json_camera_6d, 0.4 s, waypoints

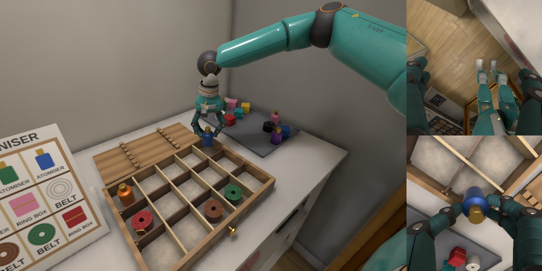R 18 -11 653, 0 81 59, -99 -9 13, 32, tips 0 -25 145, 12 24 147, -12 24 146. L -149 304 34, 1 81 58, 17 -58 80, 126, tips 0 75 145, 12 -74 147, -12 -74 147. Base. Camera 1323, -2 -81 -58
{"right": {"position": [0.018, -0.011, 0.653], "rotation": [-0.159, 0.578, -0.800, -0.987, -0.094, 0.128], "gripper": 0.032, "thumb": [0.000, -0.025, 0.145], "index": [0.012, 0.024, 0.147], "middle": [-0.012, 0.024, 0.146]}, "left": {"position": [-0.149, 0.304, 0.034], "rotation": [-0.985, -0.088, 0.147, 0.171, -0.577, 0.798], "gripper": 0.126, "thumb": [0.000, 0.075, 0.145], "index": [0.012, -0.074, 0.147], "middle": [-0.012, -0.074, 0.147]}, "base": [0.000, 0.000, 0.000]}

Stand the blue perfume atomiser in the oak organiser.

{"right": {"position": [0.018, 0.005, 0.665], "rotation": [-0.153, 0.579, -0.801, -0.988, -0.096, 0.119], "gripper": 0.017, "thumb": [0.000, -0.014, 0.142], "index": [0.012, 0.016, 0.144], "middle": [-0.012, 0.015, 0.144]}, "left": {"position": [-0.149, 0.305, 0.034], "rotation": [-0.985, -0.083, 0.150, 0.171, -0.577, 0.799], "gripper": 0.126, "thumb": [0.000, 0.075, 0.145], "index": [0.012, -0.074, 0.147], "middle": [-0.012, -0.074, 0.147]}, "base": [0.000, 0.000, -0.001]}
